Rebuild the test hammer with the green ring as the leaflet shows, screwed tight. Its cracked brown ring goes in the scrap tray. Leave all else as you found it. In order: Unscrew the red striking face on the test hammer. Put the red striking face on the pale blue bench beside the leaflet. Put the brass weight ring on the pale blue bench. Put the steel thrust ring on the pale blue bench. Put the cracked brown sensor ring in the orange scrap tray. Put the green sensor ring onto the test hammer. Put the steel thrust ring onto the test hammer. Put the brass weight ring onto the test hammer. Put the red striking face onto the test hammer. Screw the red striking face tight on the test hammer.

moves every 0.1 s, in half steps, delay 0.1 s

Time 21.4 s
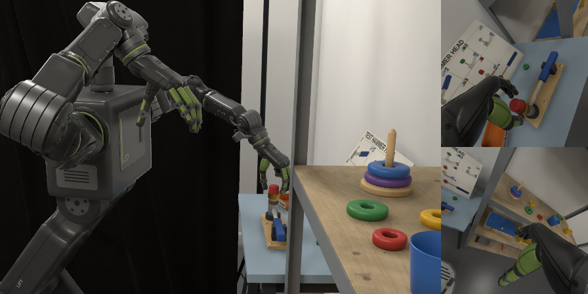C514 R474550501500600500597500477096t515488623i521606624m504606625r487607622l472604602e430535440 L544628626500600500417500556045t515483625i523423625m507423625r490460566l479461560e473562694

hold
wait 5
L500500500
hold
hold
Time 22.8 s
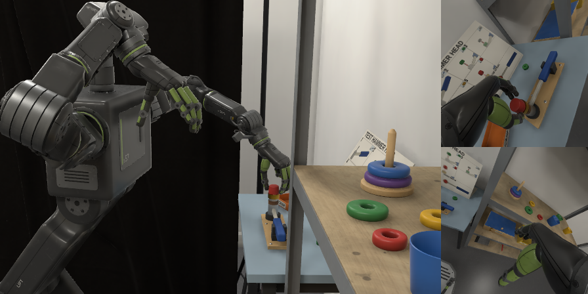C514 R474550501500600500597500477096t515488623i521606624m504606625r487607622l472604602e430535440 L544628626500600500417500556036t515479625i523428625m507428625r490460566l479461560e472562694

Li500505500m500505500
Lt500501500i500505500m500505500
Li500505500m500505500
Li500505500m500505500
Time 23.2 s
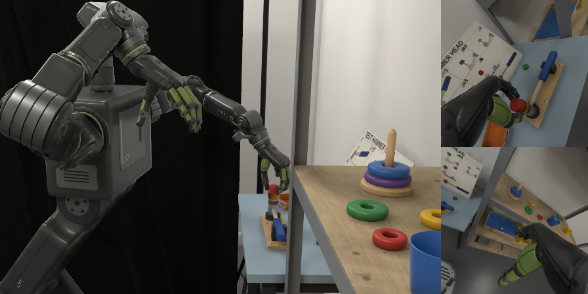C514 R474550501500600500597500477096t515488623i521606624m504606625r487607622l472604602e430535440 L544628626500600500417500556029t515478625i523434625m507434625r490460566l479461560e472562694

Li500505500m500503500
Lt500493499i500502499m500502499
Lt501487498i499503499m499503498r500500498l500500498
Lt501482496i499505498m499506497r500500497l501500497
L497498499500482500500t501484496i499506498r500500497
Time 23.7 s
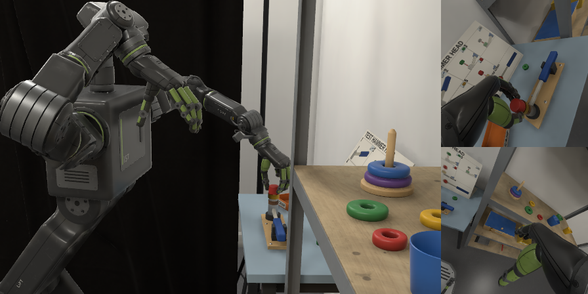C514 R475550501500600500597500477096t515488623i521606624m504606625r487607622l472604602e430535440 L544628626500600500417500556026t515477625i524436625m506436625r490460565l479461559e472562694

L498498501501452502500i499508497m500508497r500500497l501499497
L498498501500434500500i499509498r500500497e519504492
L498498501500424500500t502486497r500500497l500500498
L498496501500414500500r500500497l500500498
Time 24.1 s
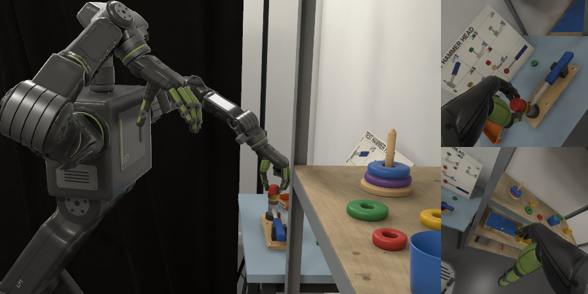C514 R475550500500600500597500477096t515488623i521606624m504606625r487607622l472604602e430536440 L544628627500600501404500529025t514476624i524436625m506436625r490460561l479460555e474562693

L500496500500406500500
L499498498499398498500r500499498l500499498
L499498498500392500500
L499496498500390500500
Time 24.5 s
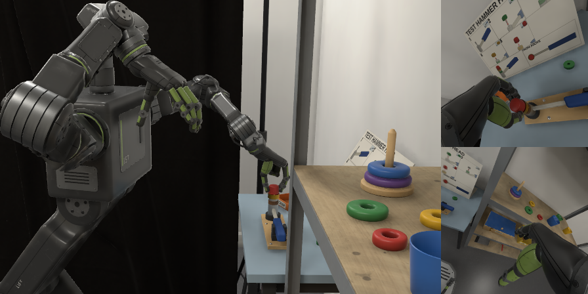C514 R475550501500600500597500477096t515488623i521606624m504606625r487607622l472604602e431536440 L544628627500600500408500460025t514476624i524437626m506436625r491460558l479460553e489560684

L499496498500390500500t503484497r499499499l500499499
L498498497499390503500e562498430
L498498497499390503500e554474429
L498498497499390503500r500499499e541458435
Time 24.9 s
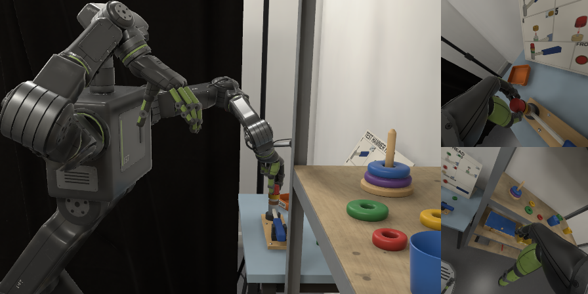C514 R475550500500600500597500477096t515488623i521606624m504606625r487607622l472604602e431536440 L544628627500600500468500405025t514476625i524437626m506436625r490458557l478459552e505559669

L499498498500390500500e530472447
L499496498500390500500
L499498498498390501500
L497498499496390501500
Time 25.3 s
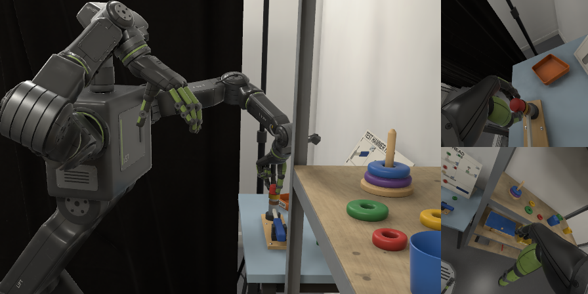C514 R475550500500600500597500477096t515488623i521606624m504606625r487607622l472604602e430535440 L544628627500600501548501412025t514476625i524436626m506436625r490458556l478458551e512555658

L498498501497390499500e499512506
L500498500497390499500
L500498500499390498500
L498498501499390498500
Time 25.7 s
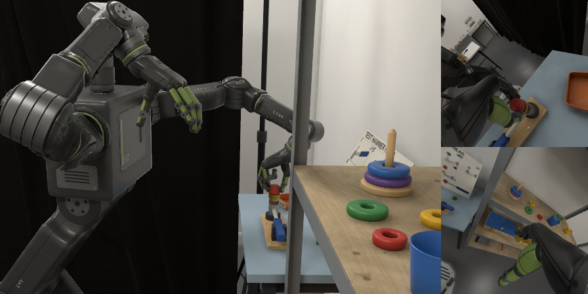C514 R475550500500600500597500477096t515488623i521606624m504606625r487607622l472604602e430536440 L543628626500600501597500476025t514476625i524437626m506436625r490458556l478458551e511558659

L499498503497392499500
L499498503497390499500
L499498503499388498500
L499498503499388498500
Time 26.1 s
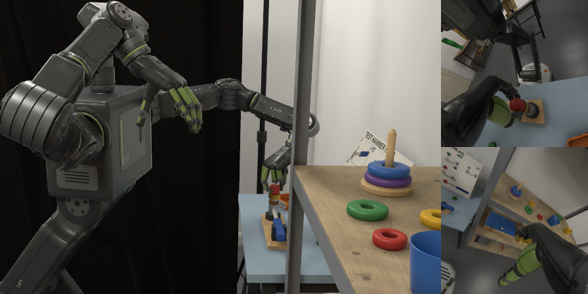C514 R475550500500600500597500477096t515488623i521606624m504606625r487607622l472604602e430536440 L543628626499600501583500555025t514476625i524436626m506436625r490458556l478458551e504561670

L499498503499388498500t504485496i498509497m500507498r500499499
L499498503499390498500
L499496503498404497500
L499496503498444497500
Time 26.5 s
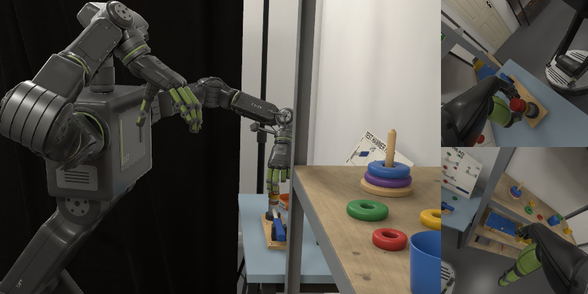C514 R475550500500600500597500477096t515488623i521606624m504606625r487607622l472604602e430536440 L543628626499600501516499599025t514475625i524436626m506436626r490457556l478458551e488562685

hold
L498498501499496498500
hold
hold
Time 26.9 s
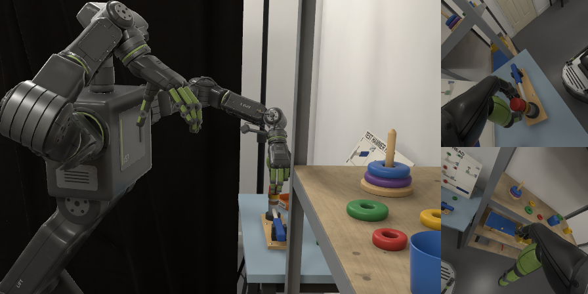C514 R475550500500600500597500477096t515488623i521606624m504606625r487607622l472604602e430536440 L544628626499600500490500600025t515475624i524436626m506436626r490457556l478458551e483562689

L498496501500504500500t502491498i499507498m500505498
L498498501500506500500t500498500i500502500m500501500
L498498501502506499500t500502500i500499500m500499500
L497498502502514499500t500503500i500496500m500496500
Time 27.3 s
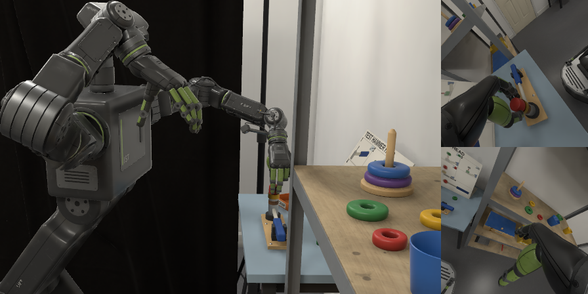C514 R475550500500600500597500477096t515488623i521606624m504606625r487607622l472604602e430536440 L544628626499600500492500600026t516476625i524435626m506435626r490457556l478458551e483562688

L497498502500550500500t500506500i500492500m500492500r500501501l500500501
L498500501500588500500t500508500i499487499m500486499r500502504e565490453
L501498497500604500500t500505500i499490499l501502505
L501496497500608500500i500496500m500496500r500501506l500501503
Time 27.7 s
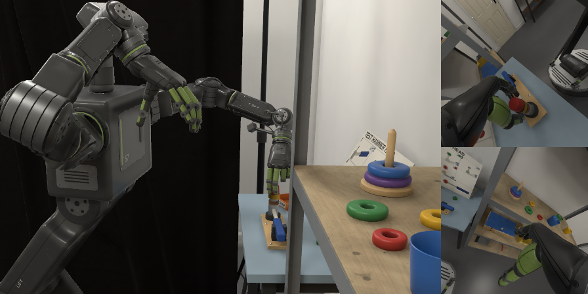C514 R474550501500600500597500477096t515488623i521606624m504606625r487607622l472604602e430536440 L543628627500600500529500596041t516482625i524426626m506426626r490458557l478458552e491562683

L499498498500610500500i500501500m500501500r500501505l501503504
L499496498502610499500r500501504l501502503
L497498499502608499500r500500502
L497498499502608499500r500500502
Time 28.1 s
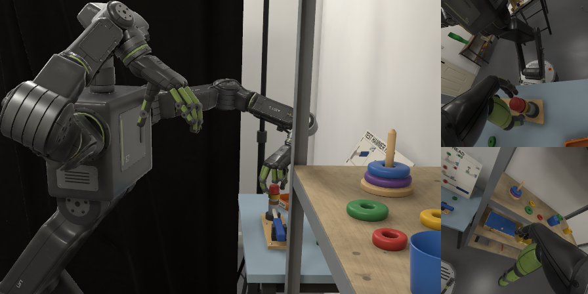C514 R475550500500600500597500477096t515488623i521606624m504606625r487607622l472604602e431536440 L544628627500600499590500544047t516484625i523423625m506422625r490460564l479462557e505561669

L500498500503608501500l500499501e528486452
L500496500502608499500e525472457
L499496498502608499500l500499501e513462470
L497498499502610499500
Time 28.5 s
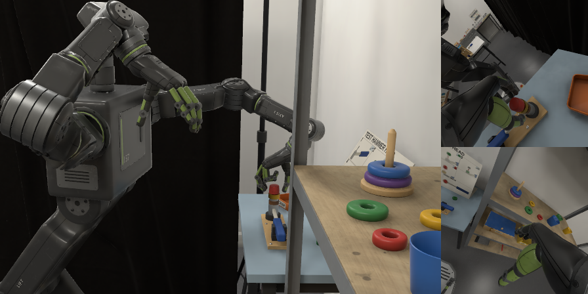C514 R475550500500600500597500477096t515488623i521606624m504606625r487607622l472604602e430535440 L544628627500600499594500465047t516484625i523423625m506422625r490460566l479461559e512558659

L498498501502608499500l500500501
L498498501500608500500
L498498501500608500500e484478523
L498498501502606499500
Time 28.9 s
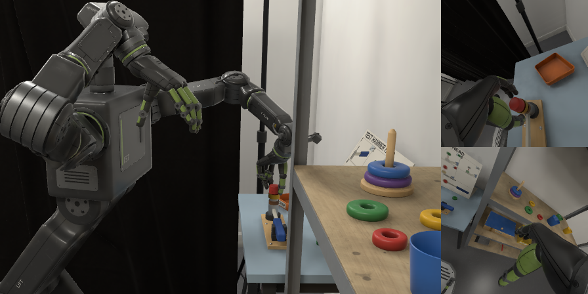C514 R474550500500600500597500477096t515488623i521606624m504606625r487607622l472604602e430536440 L544628626500600500536500407047t516484625i523423625m506422625r490460566l479461560e511553659

L500498500500606500500
L500498500500608500500
L498498501500608500500
L497498499500608500500e431534581
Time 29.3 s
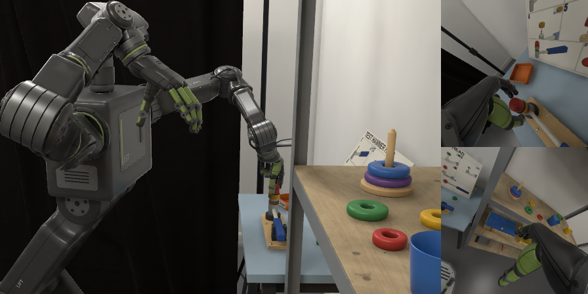C514 R475550500500600500597500477096t515488623i521606624m504606625r487607622l472604602e430535440 L544628627500600500457500410047t516484625i523423625m506422625r490460566l479461560e504550668

L498498501499606498500
L498498504499606498500
L498498501499602498500
L498498501499596498500
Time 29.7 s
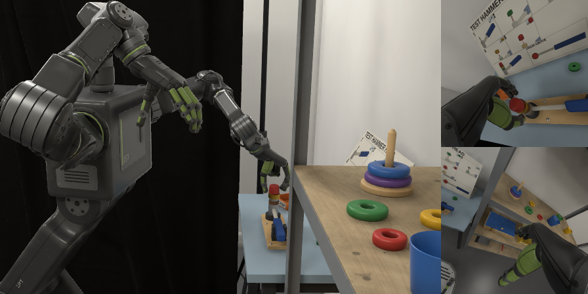C514 R475550501500600500597500477096t515488623i521606624m504606625r487607622l472604602e430536440 L543628626499600500405499470047t516484625i523423625m506422625r490460566l479461560e487557685

L499498503500586500500
L499500503500576500500
L501498502497570499500
L503496501497550499500
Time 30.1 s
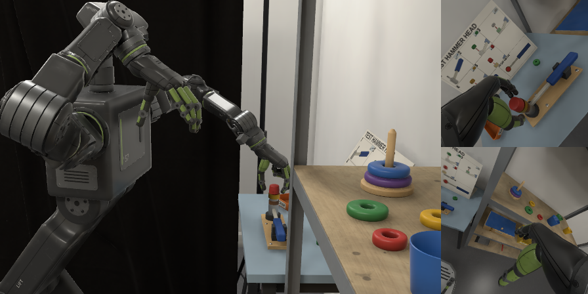C514 R474550501500600500597500477096t515488623i521606624m504606625r487607622l472604602e430536440 L543628627499600501407499536047t516484625i523423625m506422625r490460566l479461560e474561693

L503496501499522498500
hold
hold
hold
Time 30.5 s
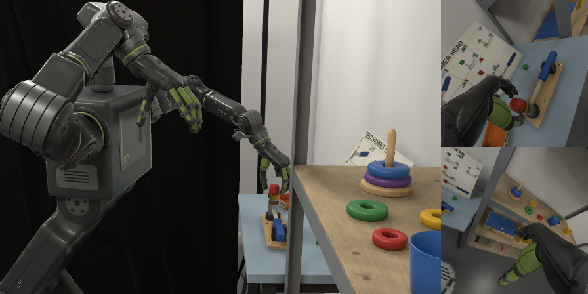C514 R474550501500600500597500477096t515488623i521606624m504606625r487607622l472604602e430535440 L544628627500600500417500556047t516484625i523423625m506422625r490460566l479461560e472562694

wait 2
Lt499495500i500505500m500505500
hold
Lt500495500i500505500m500505500
Lt500495500i500505500m500505500
Lt500495500i500505500m500505500
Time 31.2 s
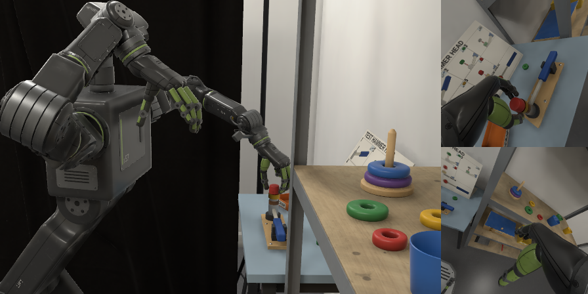C514 R474550501500600500597500477096t515488623i521606624m504606625r487607622l472604602e430535440 L544628627500600500417500556037t515480625i523428625m506427625r490460566l479461560e472562694

Lt500495500i500505500m500505500
Lt500495500i500505500m500505500
Lt500500499i500505500m500505500
Lt500495498i500502499m500501499
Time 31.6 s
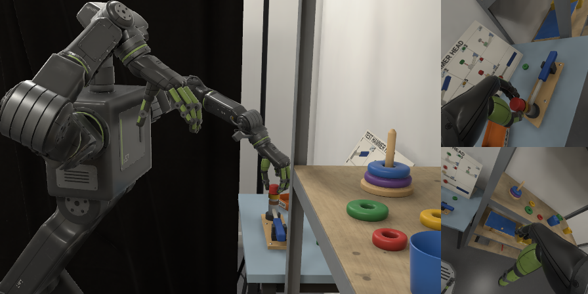C514 R474550501500600500597500477096t515488623i521606624m504606625r487607622l472604602e430535440 L544628627500600500417500556027t515476625i524434626m506434626r490460566l479461560e472562694

Lt501489497i499503498m500503498r500499498l500500498
Lt501483496i499505498m500505497r500500497l501500497
Li499506499
L499498498500494500500r500500497l501499497
L499498498500468500500t501486497i499507498r500500497
